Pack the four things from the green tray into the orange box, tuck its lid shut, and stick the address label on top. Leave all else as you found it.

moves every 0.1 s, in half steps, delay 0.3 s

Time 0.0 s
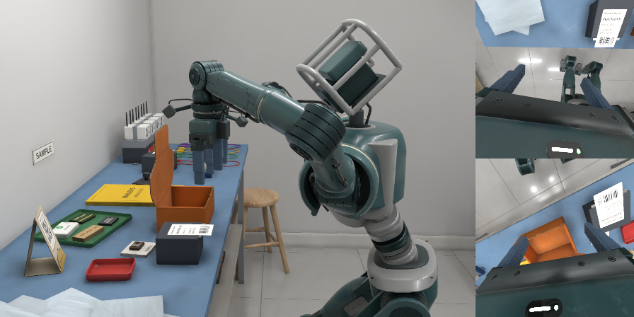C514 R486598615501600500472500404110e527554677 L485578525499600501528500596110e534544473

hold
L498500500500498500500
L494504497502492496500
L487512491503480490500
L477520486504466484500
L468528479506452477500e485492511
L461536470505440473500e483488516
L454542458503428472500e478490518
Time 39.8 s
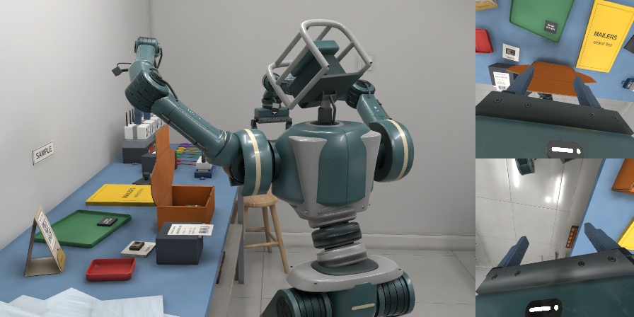C514 R529598688500600500405500469110e604554689 L425568640489599502514499599078e445537569

L466600497
L468602499500502500500
L468602499
L468600497500502500500
L470600497
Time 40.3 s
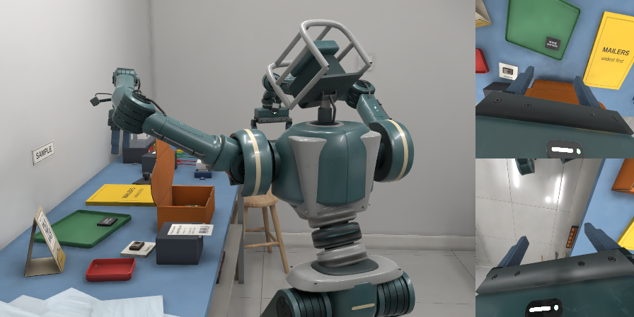C514 R529598688501600500405500469110e604554689 L410592637488599502516500599078e436551566

L470596499502502502500
L472586501
L480564500500502500500
L488540499
L494518501
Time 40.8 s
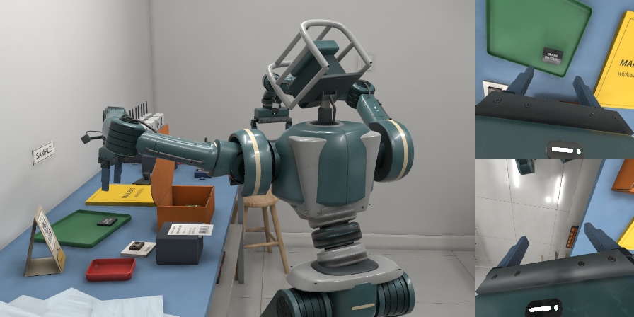C514 R529598688501600500405500469110e604554689 L401620637488599502518500598078e431566565

hold
hold
hold
L500510498
L498522496
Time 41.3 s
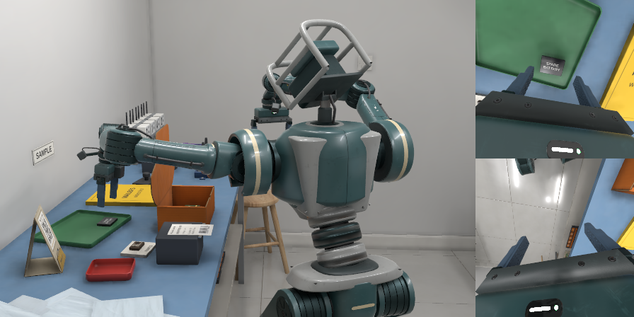C514 R529598688501600500405500469110e604554689 L398630637488599502519500598078e429570565

L495542494500498500500
L495554492
L497552494
L500540498
L500530500
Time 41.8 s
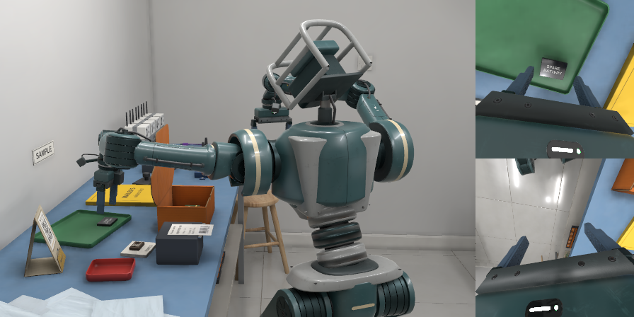C514 R529598688501600500405500469110e604554689 L397637636488599502518500598078e429572565

L500522500
L500512500
hold
L500500500
L500500500500500500478
